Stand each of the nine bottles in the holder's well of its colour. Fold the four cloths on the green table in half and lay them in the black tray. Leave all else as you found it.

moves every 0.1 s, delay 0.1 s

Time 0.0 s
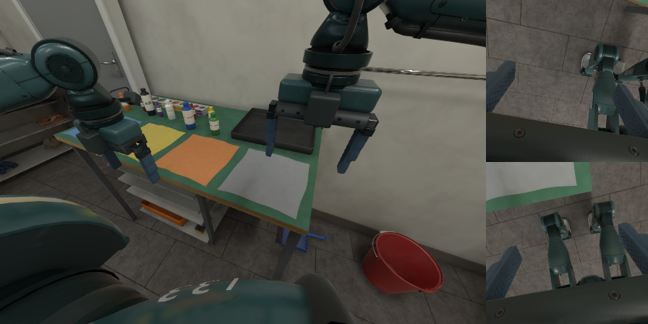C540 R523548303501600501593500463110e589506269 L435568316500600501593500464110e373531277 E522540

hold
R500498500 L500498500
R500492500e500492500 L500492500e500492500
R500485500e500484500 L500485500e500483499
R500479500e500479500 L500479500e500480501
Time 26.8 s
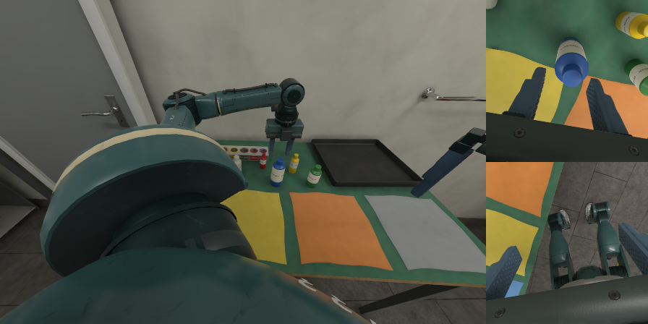C541 R565547271501600500550500413110e595506203 L531595363500600500600500501048e456550355 E560541

L501515499
L500512499
L500509500
L500505501
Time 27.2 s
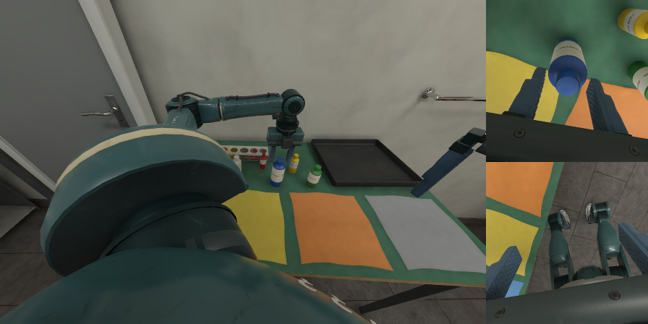C541 R565547271501600500550500413110e595506203 L532601363500600500600500501048e457552355 E560541

L500502500
L500501500
hold
hold
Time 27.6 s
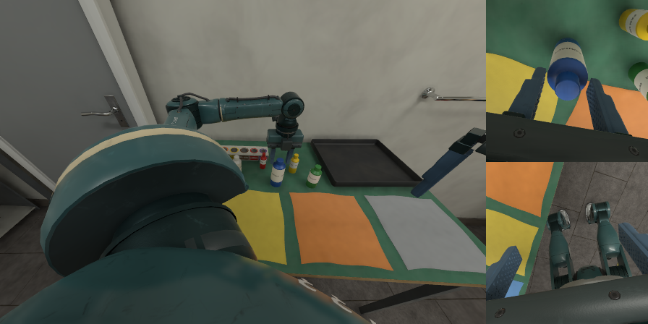C541 R565547271501600500550500413110e595506203 L532603363500600500600500501048e457552355 E560541

L500500499500500500497
L500499498500500500485
L501499498
hold
hold
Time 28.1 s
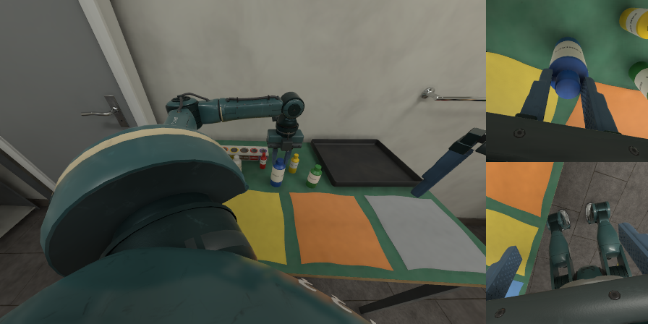C541 R565547271501600500550500413110e595506203 L532603362500600500600500501033e457552355 E560541

hold
L500500500500500500468
hold
hold
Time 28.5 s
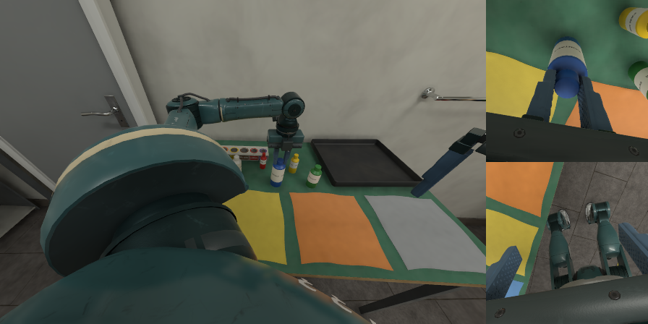C541 R565547271501600500550500413110e595506203 L532603362500600500600500501026e457552355 E560541

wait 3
L500497500
L500492500
L500486500
L500480500
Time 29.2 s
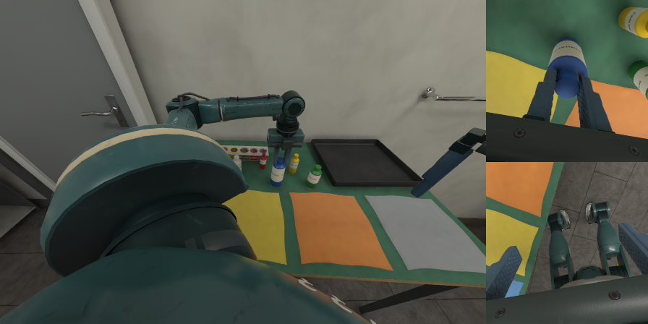C541 R565547271501600500550500413110e595506203 L532601362500600500600500501025e457552355 E560541

L500475500
L500472500
L500471500
L498471500
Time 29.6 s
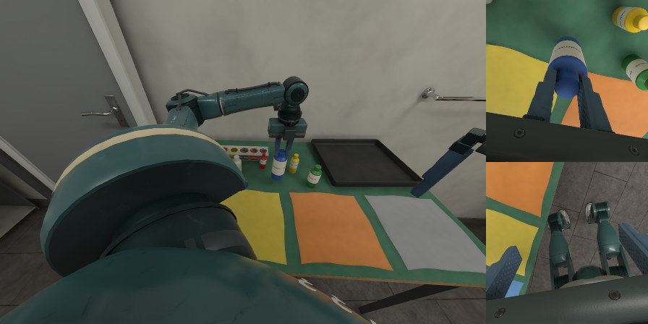C541 R565547271501600500550500413110e595506203 L532591362500600500600500501025e458550355 E560541

L494471502
L490473503
L482478505
L475484507
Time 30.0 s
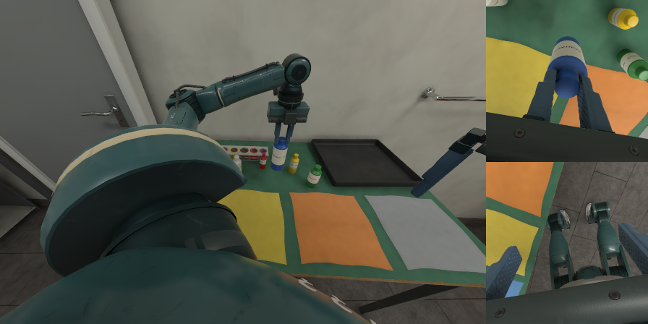C541 R565547271501600500550500413110e595506203 L529579363500600500600500501025e458548355 E560541

L468490509
L463495510
L460498510
L459500511
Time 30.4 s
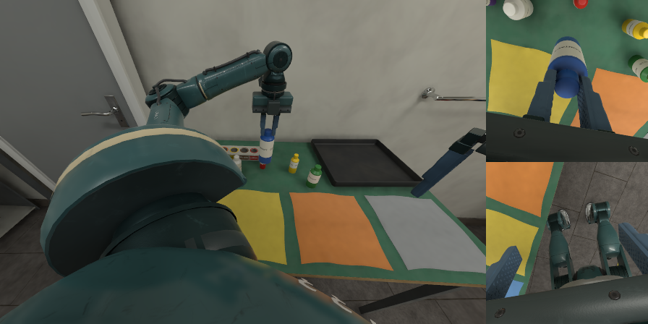C541 R565547271501600500550500413110e595506203 L516574367500600500600500501025e446543352 E560541

L459500511
L459499511
L459499511
L459499511
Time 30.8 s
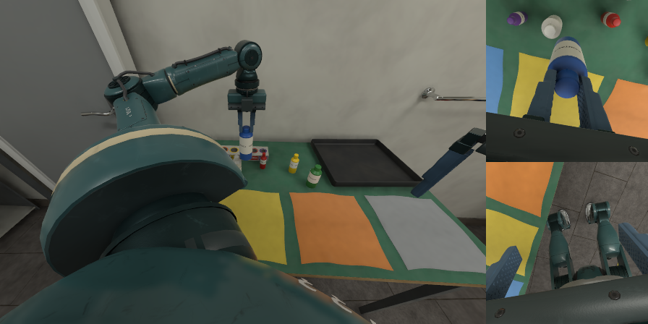C541 R565547271501600500550500413110e595506203 L498574371500600500600500501025e430537344 E560541

L459500511
L460499511
L460499511
L459499511e482496480
